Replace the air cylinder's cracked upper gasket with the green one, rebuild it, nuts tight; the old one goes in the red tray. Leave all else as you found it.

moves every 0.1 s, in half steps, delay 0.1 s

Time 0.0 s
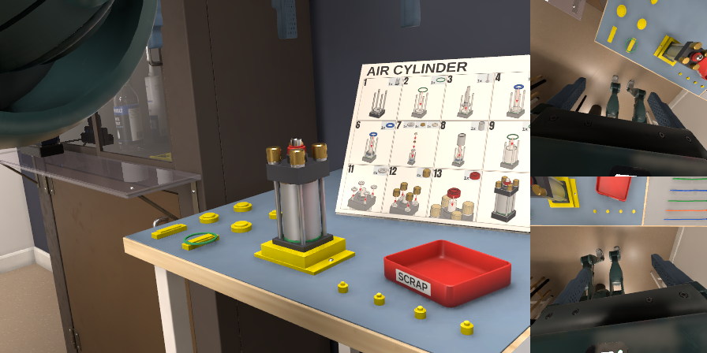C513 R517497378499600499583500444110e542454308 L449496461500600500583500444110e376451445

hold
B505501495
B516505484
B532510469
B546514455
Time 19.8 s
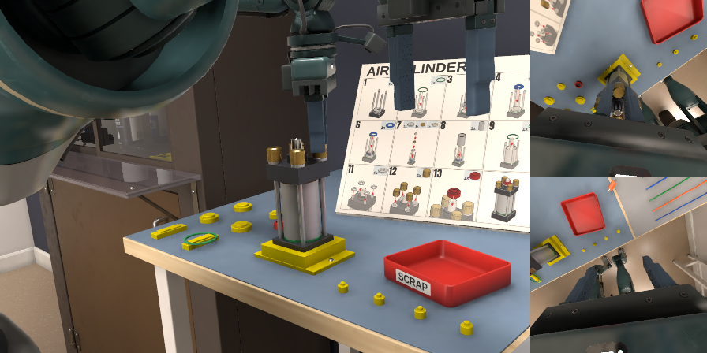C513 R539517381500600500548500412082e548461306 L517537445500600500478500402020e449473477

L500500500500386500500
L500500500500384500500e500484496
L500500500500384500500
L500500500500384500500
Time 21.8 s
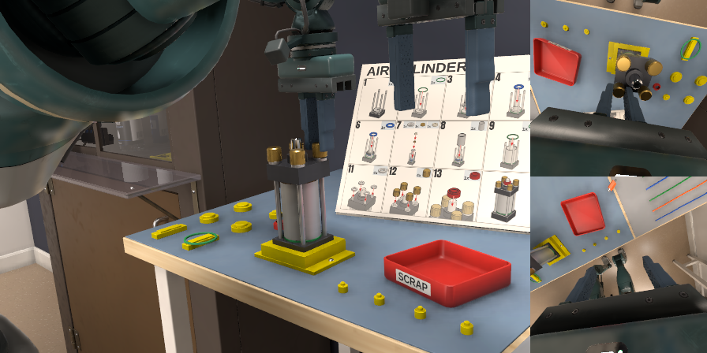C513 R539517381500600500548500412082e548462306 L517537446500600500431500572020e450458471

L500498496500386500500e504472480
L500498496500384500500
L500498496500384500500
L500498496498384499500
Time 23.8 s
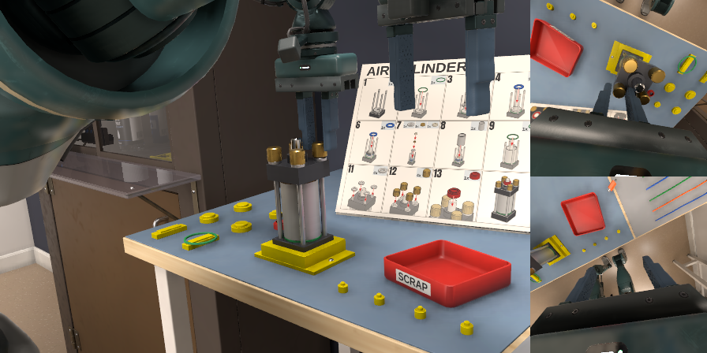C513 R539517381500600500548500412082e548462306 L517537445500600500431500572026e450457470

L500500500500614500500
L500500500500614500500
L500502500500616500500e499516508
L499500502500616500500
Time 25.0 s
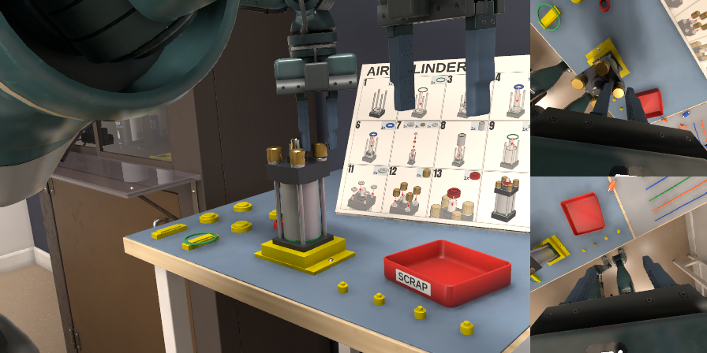C513 R539517381500600500548500412082e548462306 L517537446500600500599500485026e449468476

L500502500500616500500
L500502500500616500500
L500500500502616501500e503504499
L500500500502616501500
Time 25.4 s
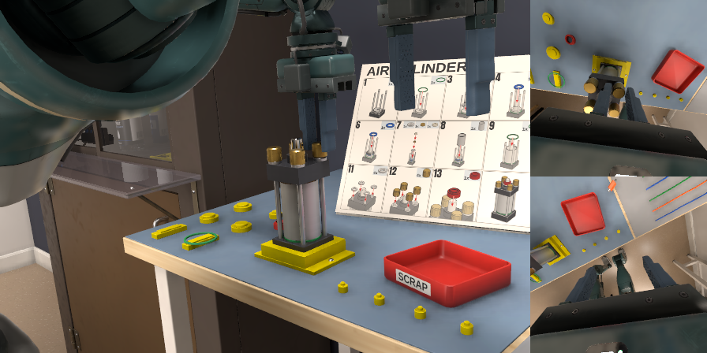C513 R539517381500600500548500412082e548462306 L517537445500600500556500417026e448472477

L500500500499616502500
L500502500499608502500
L500500500500570500500
hold
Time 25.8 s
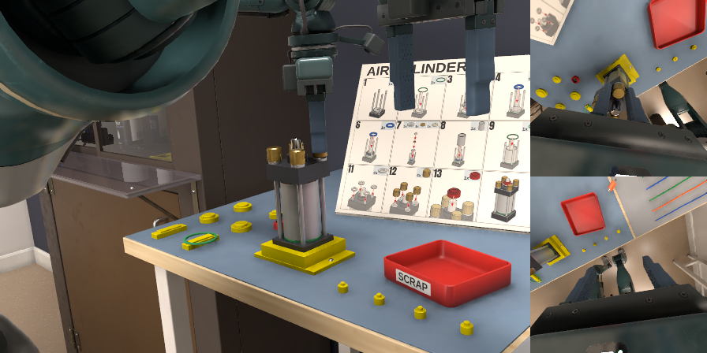C513 R539517381500600500548500412082e548462306 L517537445500600500481500402026e449474477

L500500500500504500500
L500500500500500500494
hold
L500500500500500500494
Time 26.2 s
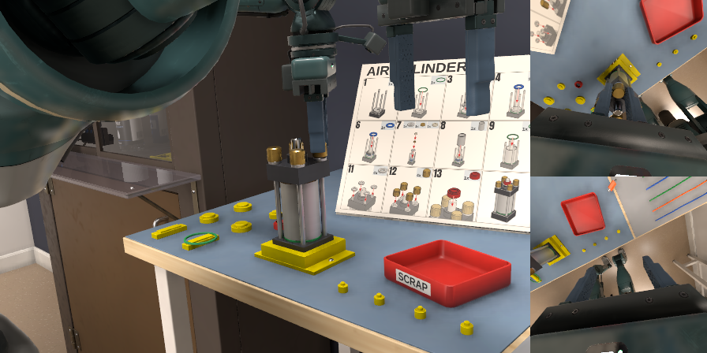C513 R539517381500600500548500412082e548462306 L517537445500600500476500403021e449474477

L500500500500500500494
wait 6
L500500500500454500500
L500500500500408500500
L500500500500384500500e502486496
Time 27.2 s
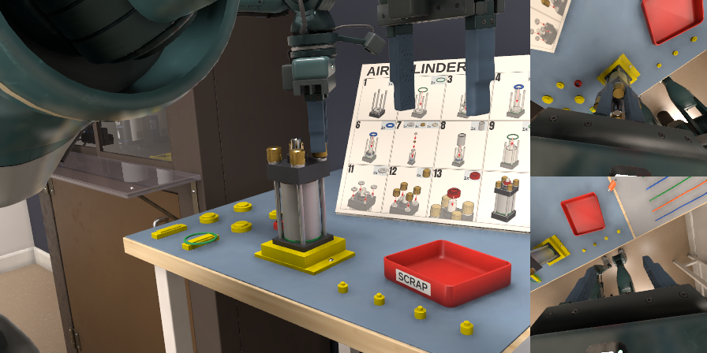C513 R539517381500600500548500412082e548462306 L517537445500600500487500401021e449474477

L500500500500384500500
L500500500500384500500
L500500500500384500500
L500500500500384500500e500484496
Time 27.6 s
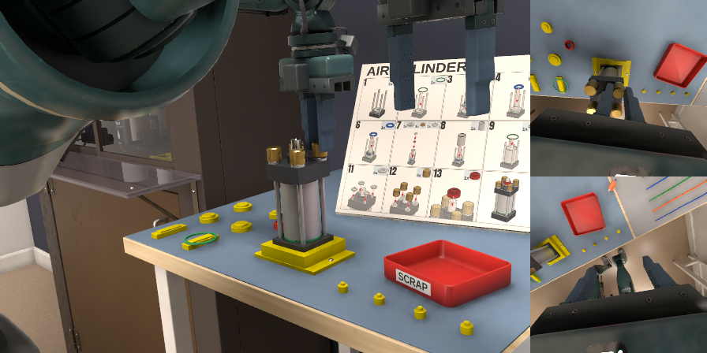C513 R539517381500600500548500412082e548462306 L517537445500600500564500423021e449471476

L500500500500384500500
L501500498500384500500
L501500498500384500500
L501500498500384500500
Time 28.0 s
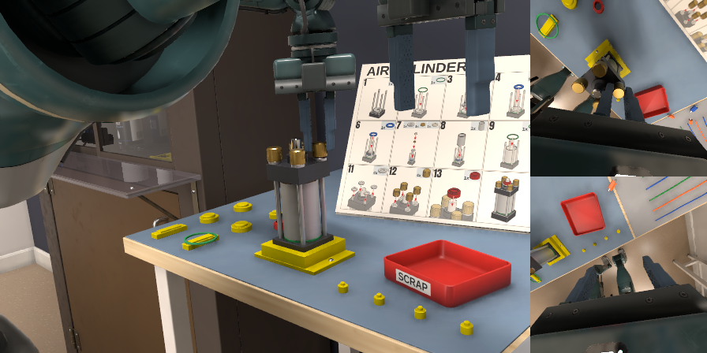C513 R539517381500600500548500412082e548462306 L517537445500600500600500495021e449469476

L501500498500384500500e501480494
L501500498500384500500
L501500498500384500500
L501498498500386500500
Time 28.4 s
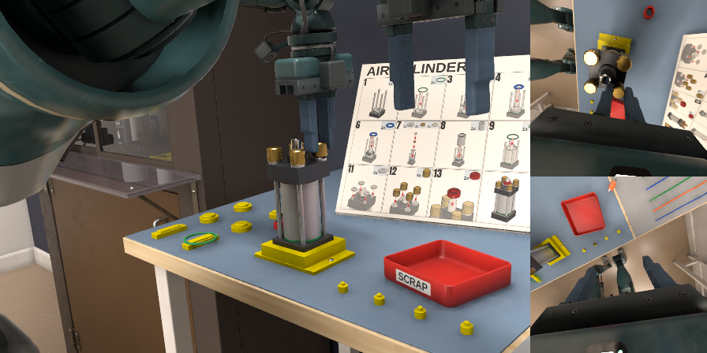C513 R539517381500600500548500412082e548462306 L517537446500600500571500571021e449465474

L501498498500384500500
L501498498502384501500e503478488
L501500498500384500500
L501498498500384500500
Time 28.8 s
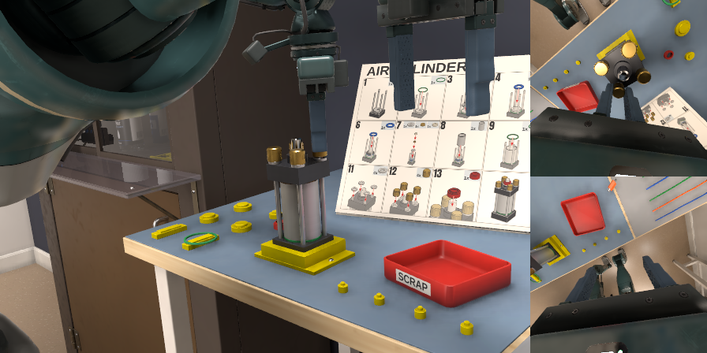C513 R539517381500600500548500412082e548462306 L517537446500600500496500600021e449462473

L501498498501384498500e502474486
L502498496500384500500
L502498496500384500500
L502498496500384500500
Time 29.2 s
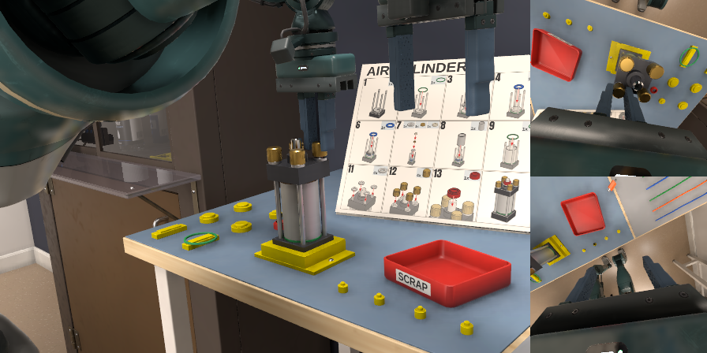C513 R539517381500600500548500412082e548462306 L517537446500600500424500565021e450457470

L500498496500384500500
L500498496500384500500e505472478
L500498496500386500500
L500498496500386500500
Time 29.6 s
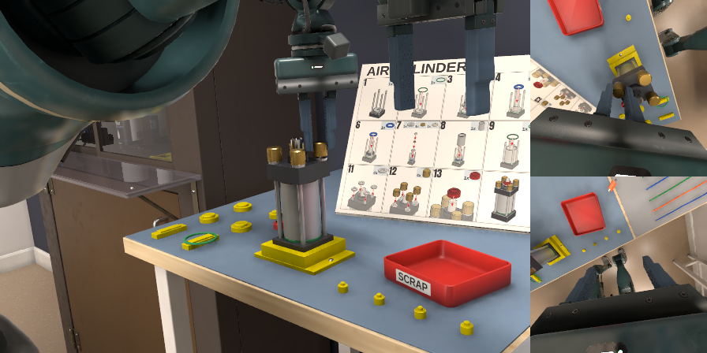C513 R539517381500600500548500412082e548462306 L517537446500600500401500487021e451452467

L500498496498392499510
L500500496498430499506
L500500496500472500500
L499500502
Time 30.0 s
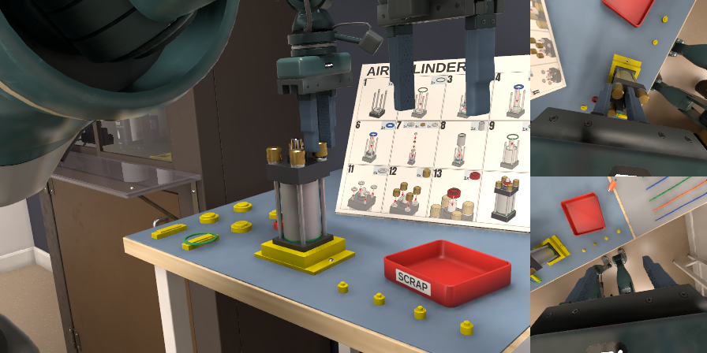C513 R539517381500600500548500412082e548462306 L517536445500600500432500427027e452448463

L499500502500506500500
L499500502500544500500
L500500500500584500500
L501500503500604500500
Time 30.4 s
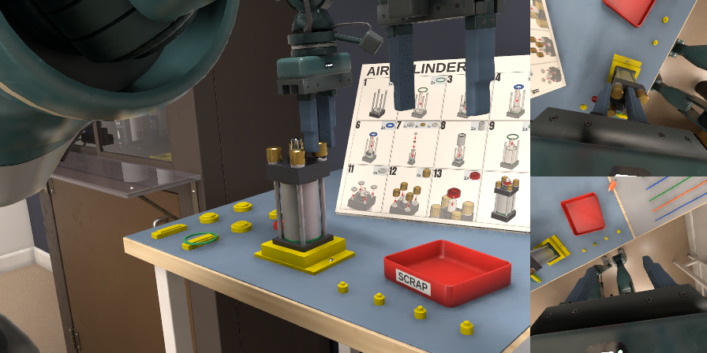C513 R539517381500600500548500412082e548462306 L517537445500600500426500433027e451448463

L501500503500608500500
L499502502500608500500
L500502500500608500500
L500500500500608500500e499518513
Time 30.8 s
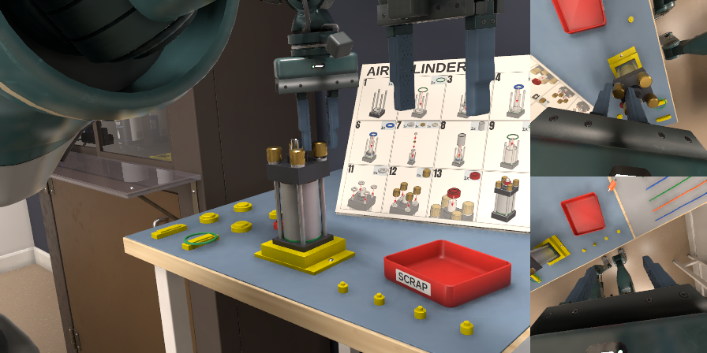C513 R539517381500600500548500412082e548462306 L517537445500600500400500503027e450454468

L500500500500608500500
L500500500502608501500
L499502502500608500500
L501500503500610500500
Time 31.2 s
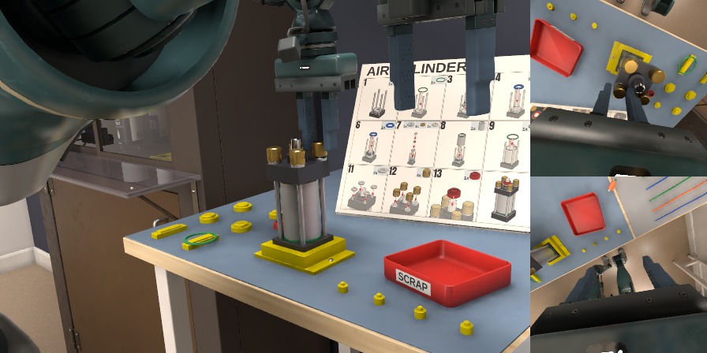C513 R539517381500600500548500412082e548461306 L517537445500600500430500572027e450458471

L500500500500610500500
L500500500500608500500
L500500500500608500500
L500500500500608500500e500512504
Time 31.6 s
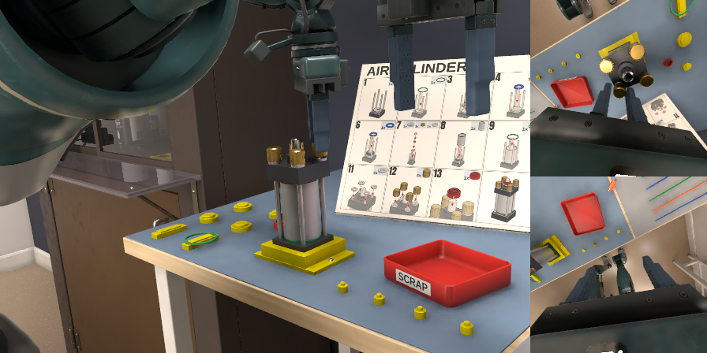C513 R539517381500600500548500412082e548461306 L517537445500600500501500600027e449462473

L500500500500608500500
L500500500500608500500
L500502500500602500500
L500502500500566500500
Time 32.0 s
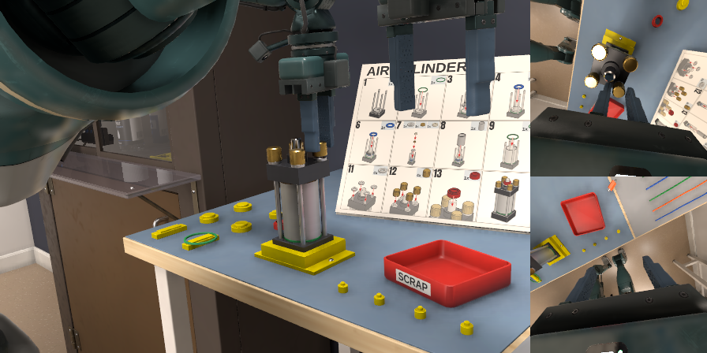C513 R539517381500600500548500412082e548462306 L517537445500600500571500571027e449465475

hold
L500500500500504500500
L500500500500500500494
hold
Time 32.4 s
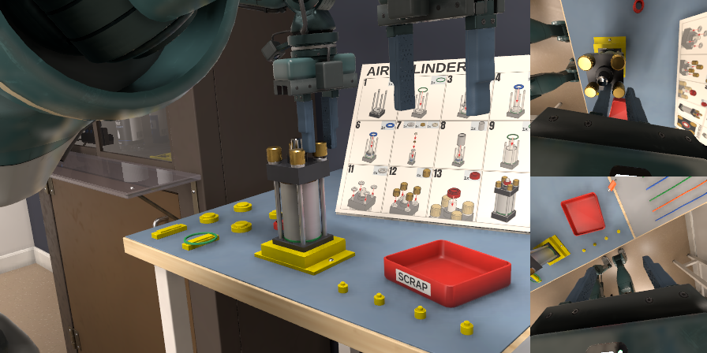C513 R539517381500600500548500412082e548462306 L517537445500600500588500547027e449467475

L500500500500500500494
hold
L500500500500492500500
L500500500500458500500
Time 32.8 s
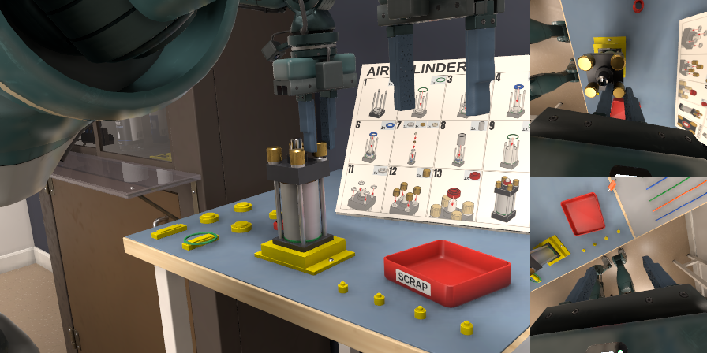C513 R539517381500600500548500412082e548462306 L517537445500600500588500547021e449467475

L500500500500420500500
L500500500500398500500e501480492
L500498500500394500500
L498498499500394500500
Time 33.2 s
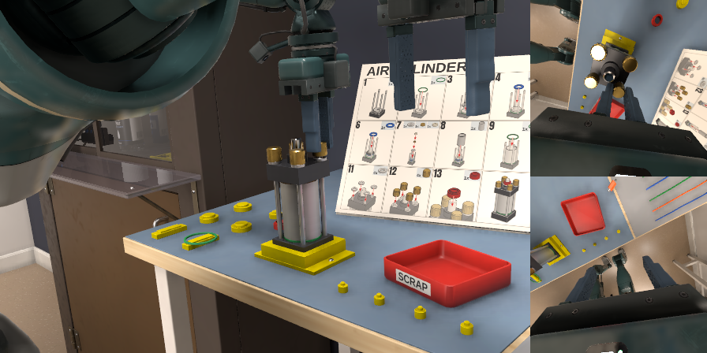C513 R539517381500600500548500412082e548462306 L517537445500600500557500582021e449465474

L498498499500396500500
L499498497500396500500
L499498497500394500500e503478488
L499498497500394500500
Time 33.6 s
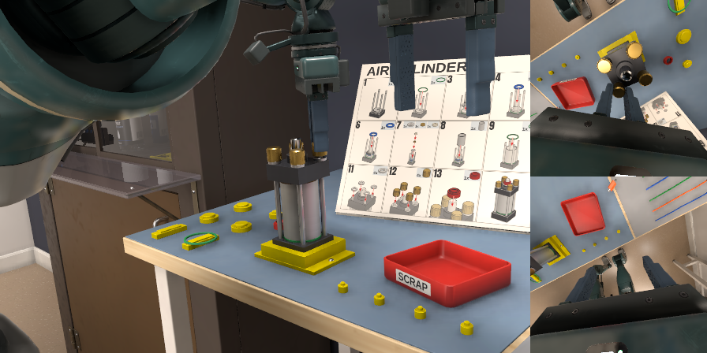C513 R539517381500600500548500412082e548462306 L517537446500600500485500599021e449462473

L499500497500394500500
L499500497500394500500
L500500496500396500500
L500498496500396500500e504476482
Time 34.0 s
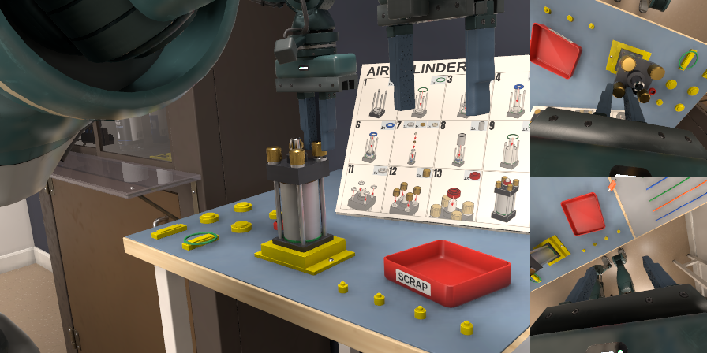C513 R539517381500600500548500412082e548462306 L517537446500600500421500562021e450457471

L500498496498396499500
L500498496498394499500
L501500494498394499500
L501500494500394500500
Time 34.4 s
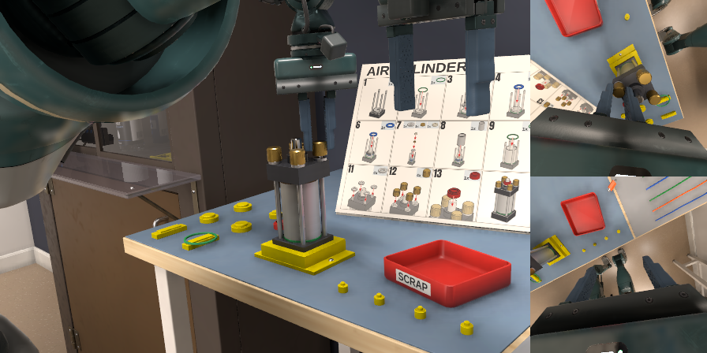C513 R539517381500600500548500412082e548462306 L517537446500600500400500491021e450453467

L501498494500402500500e507474475
L502494496498438499500
L502490496498476499500
L502492496
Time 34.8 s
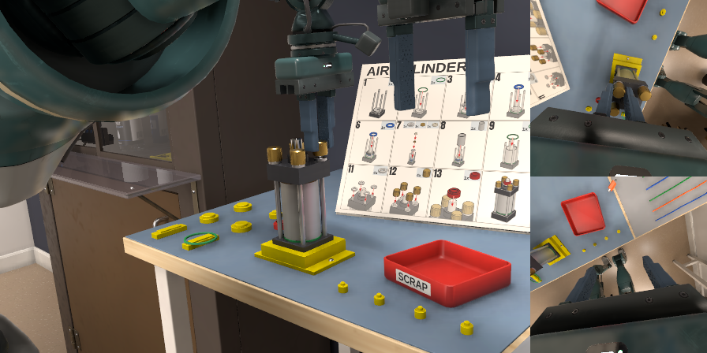C513 R539517381500600500548500412082e548462306 L517536446500600501426501433021e451448463

hold
hold
hold
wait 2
L500484496
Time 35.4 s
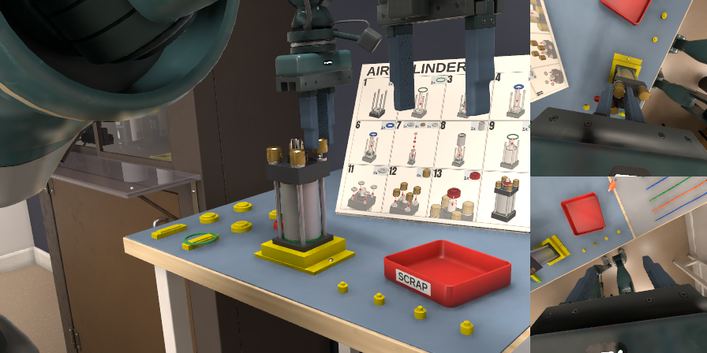C513 R539517381500600500548500412082e548462306 L517536446500600501427500431021e451448463

L500468496498504499500
L490452502500514500500
L477446512500532500500
L454462526500564500500
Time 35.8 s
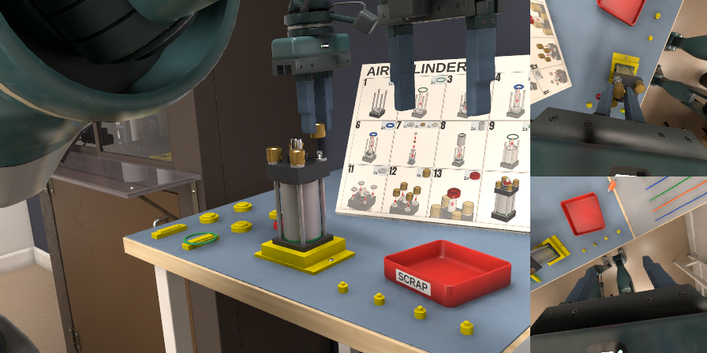C513 R539517381500600500548500412082e548462306 L516529446500600500423500436021e449445463

L433486538500592500500
L420502544499606502500
L420506544501610503500
L421518542502610501500
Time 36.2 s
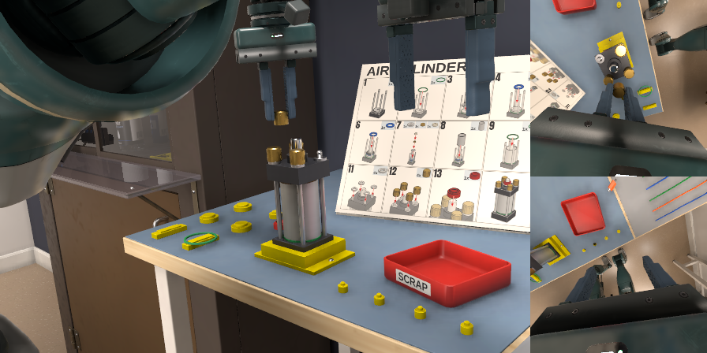C513 R539517381500600500548500412082e548462306 L502525453500600500400500496021e436445473

L423536541500608500500e429530548
L432568536500594500500
L448594530502574501500
L469614517501546503500
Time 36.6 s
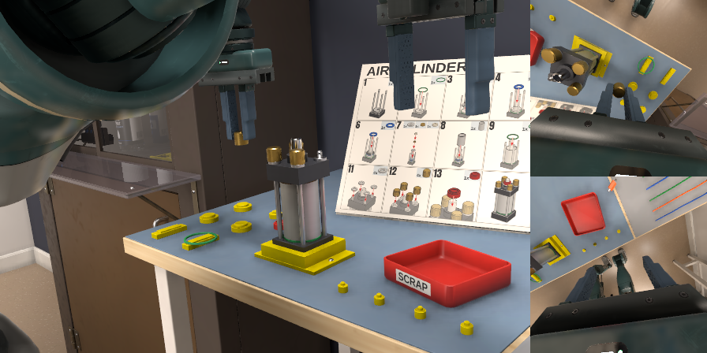C513 R538517381500600500548500412082e548462306 L487536461500600500422500563021e421451484

L485620509501522503500e520566520
L497622503500506500500e525578518
L500616500e521586516
L500598500e514580513
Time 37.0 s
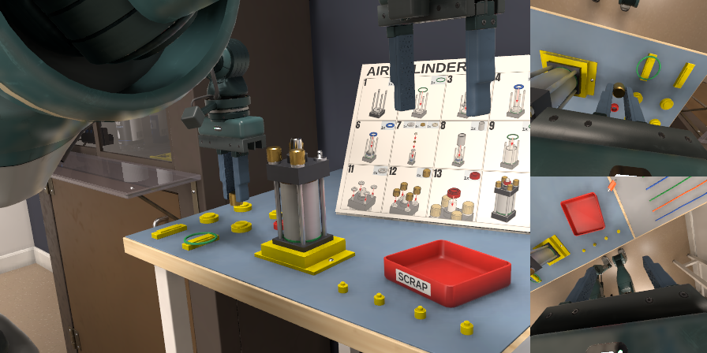C513 R539517381500600500548500412082e548462306 L484560463499600500433500574021e423465488

L500576500
L499550502
L502528501
L500512500
